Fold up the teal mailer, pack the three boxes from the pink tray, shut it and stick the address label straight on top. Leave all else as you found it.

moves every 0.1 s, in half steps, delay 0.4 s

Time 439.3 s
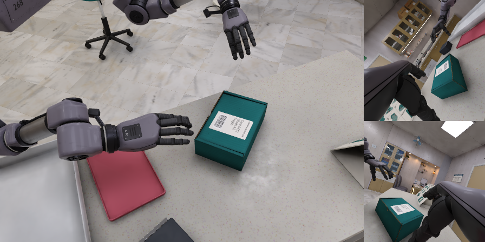C549 R483637358555575536580441502096t515488623i525601626m505606625r484606622l460602603e363640359 L537640443528585455510544589096t515512623i526399626m505394625r484394622l461399604e452626499

hold
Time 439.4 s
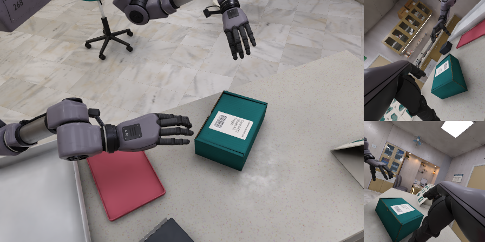C549 R483637358555575536580441502096t515488623i525601626m505606625r484606622l460602603e363640359 L537640443528585455510544589096t515512623i526399626m505394625r484394622l461399604e452626499

done
